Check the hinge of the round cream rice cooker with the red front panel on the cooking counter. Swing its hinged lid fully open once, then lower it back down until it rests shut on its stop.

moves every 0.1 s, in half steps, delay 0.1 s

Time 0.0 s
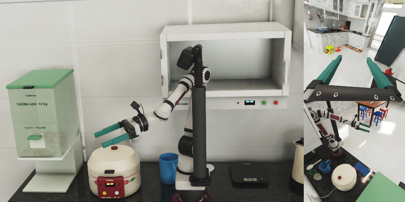C516 R447635604411522461458492591080

hold
R498508509498504496500
R495520524494512491500
R493532540490522487500
R491542548489528484500
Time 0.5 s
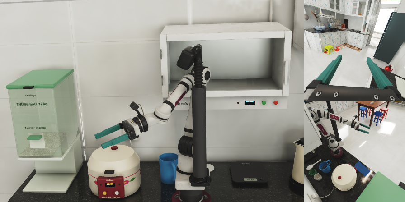C516 R446638607409525465464497593080

R490546553489530482500
R490546553489532482500
R490546553490534483500
R492546551493534482500
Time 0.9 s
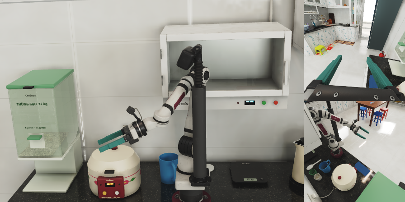C516 R445648618407534483485508599080

R493544550493534482500
R493542550493536482500
R494540548495536484500
R495538546494534485500
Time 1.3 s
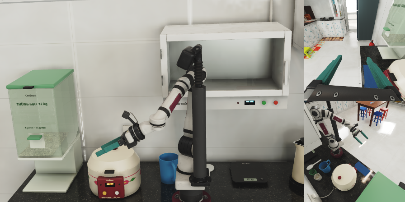C516 R443657629411545505512514598080

R495538546494534485500
R496536545496536485500
R499536542496536485500
R499534542495536486500
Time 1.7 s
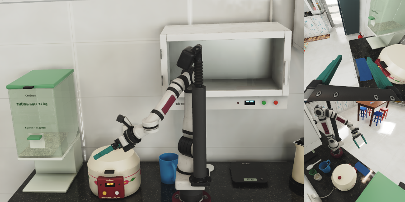C516 R442665639421555525539515591080

R499534542497536488500
R498532539497536488500
R500532537494534488500
R500530537494534488500
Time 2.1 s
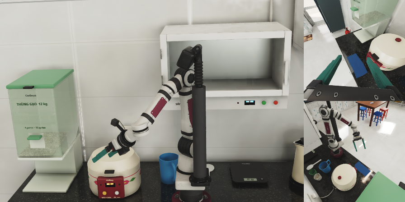C516 R442672648435564542563513577080

R501530536496536489500
R502530534496536489500
R502530534494536491500
R500528533494536491500
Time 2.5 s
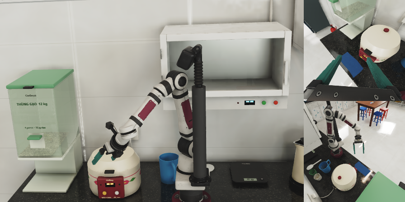C516 R442679655454571554582510557080

R502528531494536491500
R503526530493536492500
R501526528493536492500
R501526528492536491500
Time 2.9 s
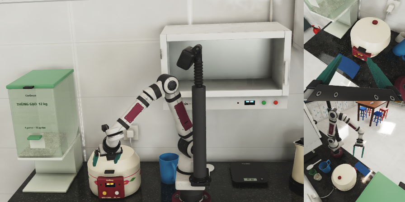C516 R442685662475576560595506532080

R501526528490536493500
R502526527492536494500
R503524522494530495500
R501518518494524495500
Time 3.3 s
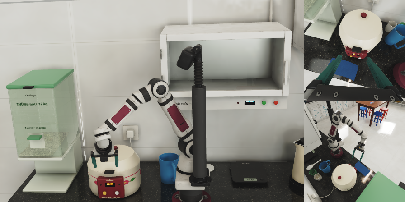C516 R442691668495581559600502505080

R499510512497516498500
hold
R500500500500500500500
hold
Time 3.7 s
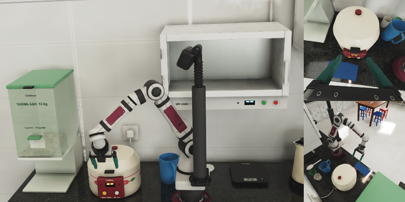C516 R443693670502582557600500496080

R500500500500500500484
R501508508
R503522522
R504532531
R504536531
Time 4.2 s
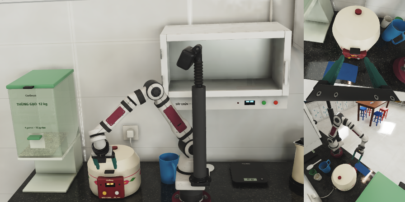C516 R443695672502582557600500496064

R504536528
R502532527
R502526521
R502520514
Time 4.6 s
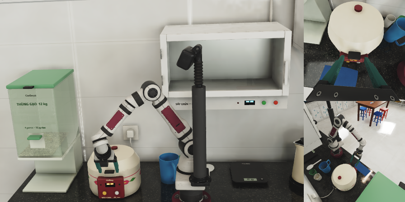C516 R444703679502582557600500496064

R500512507
hold
hold
R500500500500500500469
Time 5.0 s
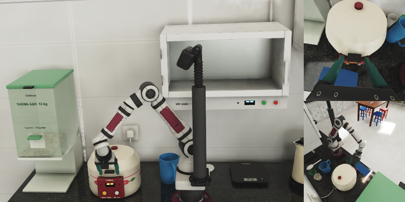C516 R444706681502582557600500496064

hold
hold
hold
hold
hold
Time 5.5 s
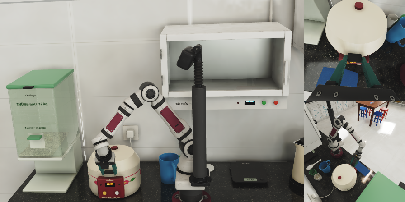C516 R444706681502582557600500496044

hold
R500494500
R502486501
R500470503
R502454504504500501500
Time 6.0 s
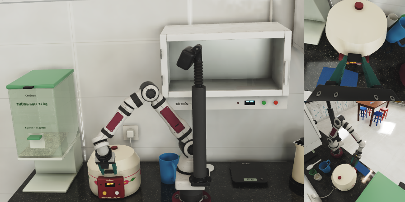C516 R444705681502582557600500496044

R501440508
R501424516507500500500
R501410526508500499500
R501402536508500499500
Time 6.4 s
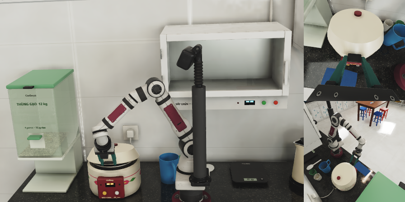C516 R444692682502582557600500496044

R501398546510500500500
R501400556510500500500
R502406564510500500500
R501412571510500500500
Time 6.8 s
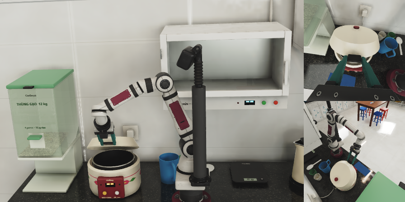C516 R444671691502580560600500496044

R503420580510500500500
R502426587510500500500
R503434595510500500500
R503442600510500500500
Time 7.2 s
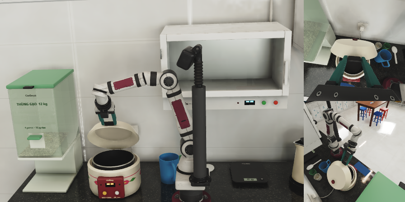C516 R445654707502578563600500496044

R503452605510500500500
R503460610510500500500
R503472610510500500500
R503482610510500500500
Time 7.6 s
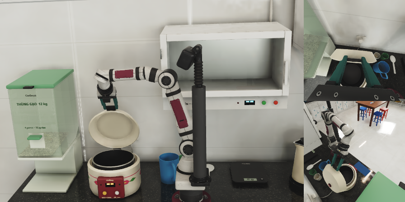C516 R446642729502576565600500496044

R503492602510500500500
R503498592
R501504578507500500500
R502508564
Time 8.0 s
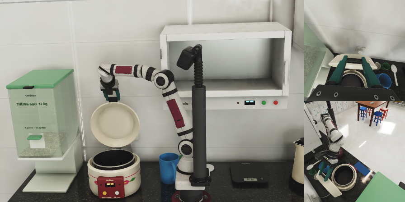C516 R446639750503573568600500496044

R501508548
R500508537504500501500
R500508527
R500506517
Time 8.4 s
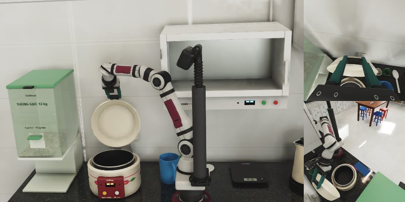C516 R447640761503572570600500496044

R500506510
hold
hold
R498502499
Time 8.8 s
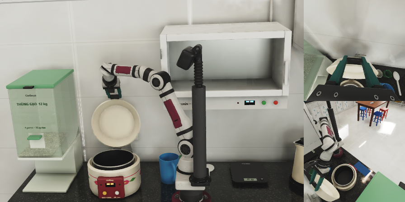C516 R447641763503571570600500496044

R499500482
R497496460500500500500
R497496438494500501500
R496498422492500501500
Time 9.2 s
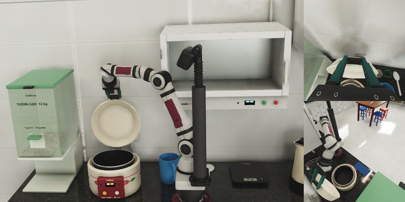C516 R447640759503570572600500496044

R497504405492500501500
R495512394492498501500
R496522389490500500500
R494530388489500502500
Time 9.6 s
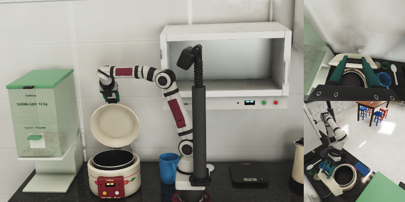C516 R446640740503571570600500496044

R495540394489500502500
R495548396490500500500
R496558399490500500500
R495566404490500500500
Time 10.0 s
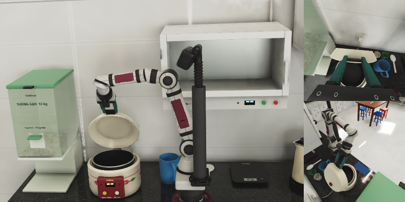C516 R445647717503574568600500496044

R496574412490500500500
R497580418490500500500
R497588425489500502500
R498592433489500502500
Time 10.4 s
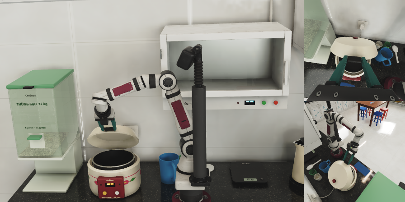C516 R444663698502576565600500496044

R498594443490500500500
R499596452490500500500
R498590463490500500500
R499584472
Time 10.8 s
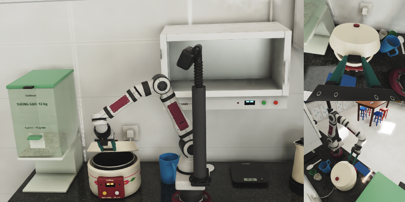C516 R444682686502578562600500496044

R500572480492500501500
R500560487
R499548492
R499538494494500501500
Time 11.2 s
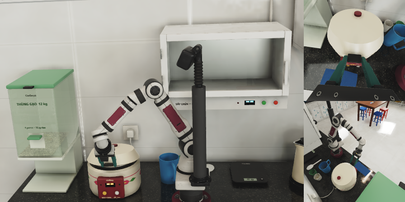C516 R444698682502580559600500496044

R501528496
R500520497
R500518497
R500514497
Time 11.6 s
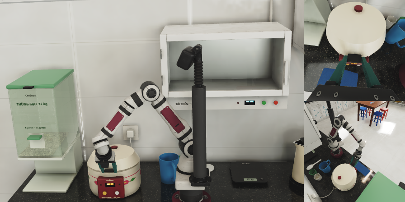C516 R444704681502581559600500496044

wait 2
R500504497497500500536
R500502497
R500500497
hold
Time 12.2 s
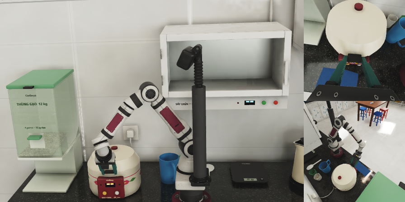C516 R444706681502581558600500496049

R498496499
R500492497
R501482488
R501468478
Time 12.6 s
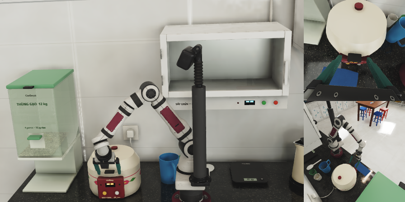C516 R444705680502582557600500496080

R506452469
R514442461
R527440458
R537442460
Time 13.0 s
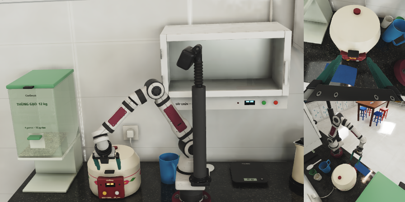C516 R445695674502582557600501496080

R538452469
R533466480
R520482490
hold
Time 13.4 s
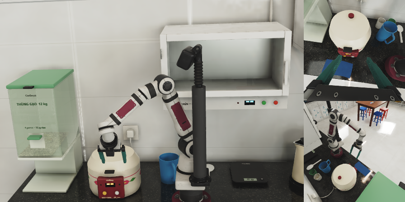C516 R453685667501582557600501497080

R502500501
hold
hold
hold
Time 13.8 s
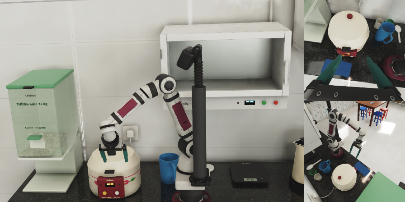C516 R454684667502582557600500496080

hold
hold
hold
hold
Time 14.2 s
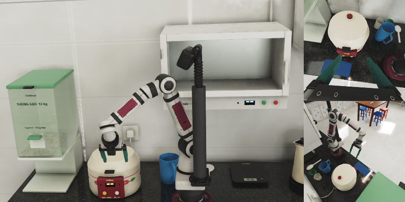C516 R454684667502582557600500496080

done
